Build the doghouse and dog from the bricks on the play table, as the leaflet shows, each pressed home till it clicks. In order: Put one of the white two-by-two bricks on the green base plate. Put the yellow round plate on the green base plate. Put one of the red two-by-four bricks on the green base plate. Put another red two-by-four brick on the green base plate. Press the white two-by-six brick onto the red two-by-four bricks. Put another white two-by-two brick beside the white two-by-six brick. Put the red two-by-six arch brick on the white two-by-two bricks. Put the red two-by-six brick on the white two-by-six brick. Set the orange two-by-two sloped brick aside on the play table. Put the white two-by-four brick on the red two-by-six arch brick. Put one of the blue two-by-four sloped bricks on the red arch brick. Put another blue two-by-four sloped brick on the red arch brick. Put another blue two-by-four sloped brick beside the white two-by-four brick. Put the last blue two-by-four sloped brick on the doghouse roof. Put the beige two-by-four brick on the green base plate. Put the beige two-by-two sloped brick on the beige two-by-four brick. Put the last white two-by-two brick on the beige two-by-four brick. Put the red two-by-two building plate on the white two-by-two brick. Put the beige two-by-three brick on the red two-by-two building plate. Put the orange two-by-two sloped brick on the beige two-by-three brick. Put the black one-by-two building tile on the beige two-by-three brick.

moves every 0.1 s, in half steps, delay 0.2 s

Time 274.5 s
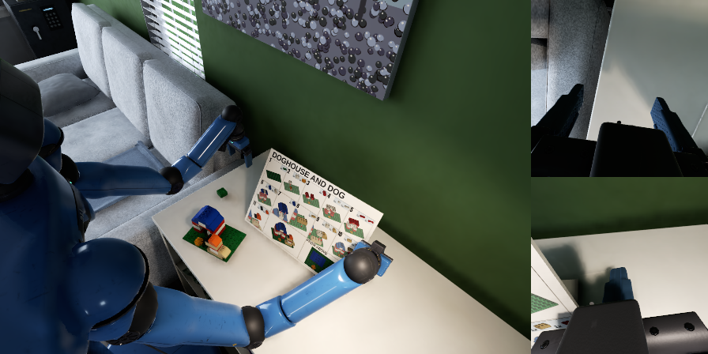C546 R585713382551565557574500433000e488713327 L474726499503600504571500429094e418693444

L508518507497500501500
hold
hold
R503478499499502502500
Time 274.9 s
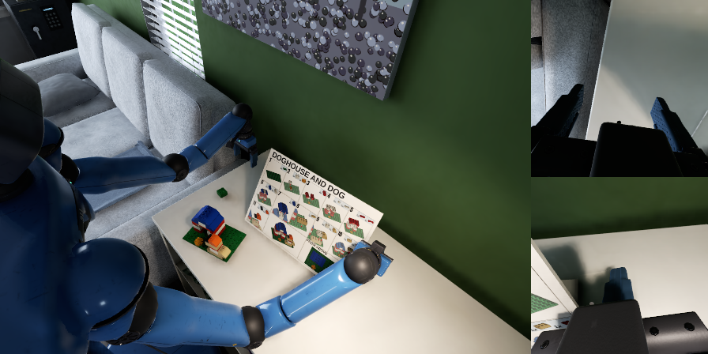C546 R585713382551565557574500433000e488713327 L476730501500600500571500429094e421687446

R510456499497504505500
R525440501492510514500
R543432501486518524540
R560432500479526532540
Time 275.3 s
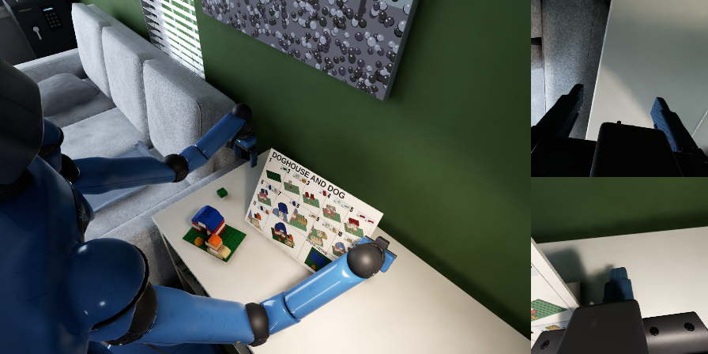C546 R588705382550569553571502430000e494707329 L476730501500600500571500429094e421688446

R567440499476532534540
R561450498478532531540
R552462498480528523540
R542474499483524518540
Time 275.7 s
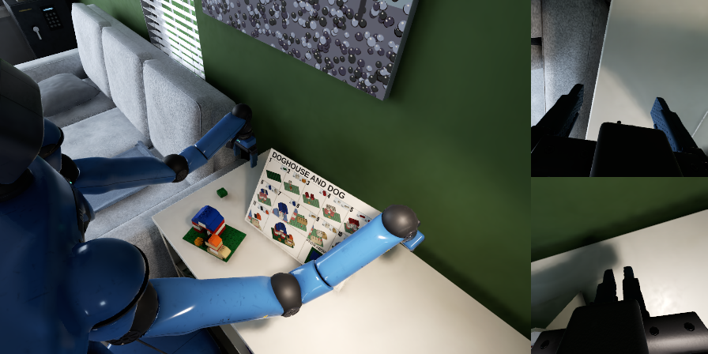C546 R602692382539587530553505415028e513679339 L476730501500600500571500429094e421688446

R535488499485520514540
R524502498488514509537
R513504498
hold
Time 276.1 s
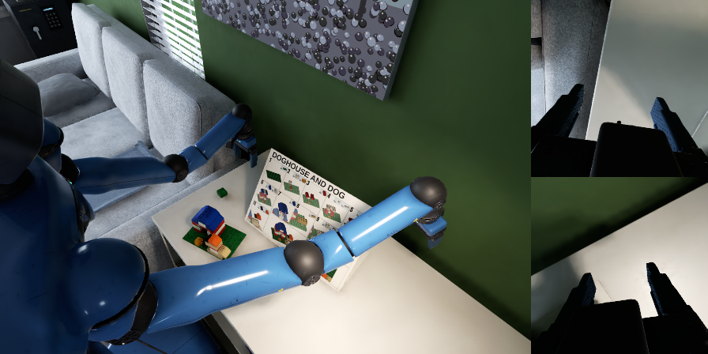C546 R609689381532594514539500408086e519656344 L476730501500600500571500429094e421688446

R500500500500502500500
hold
hold
R500500500
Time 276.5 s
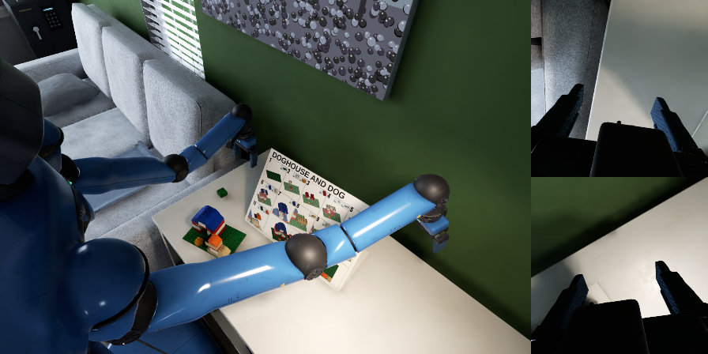C546 R610689381532594513538500408094e520654344 L476730501500600500571500429094e421688446

hold
hold
hold
hold
